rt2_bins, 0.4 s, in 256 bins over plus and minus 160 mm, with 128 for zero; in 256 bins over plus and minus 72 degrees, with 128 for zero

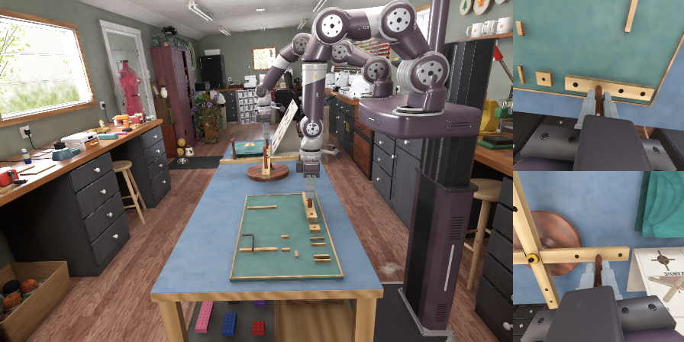R 526 -368 150, -1 0 -100, 16 -99 0, 15. L 372 177 76, 3 0 -100, -3 -100 0, 15. Base. Camera 466 1061 484, 8 -94 -34, -100 -6 -7

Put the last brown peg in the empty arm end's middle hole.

0 128 128 118 128 128 128 255 128 128 128 128 128 128 255 128 128 128
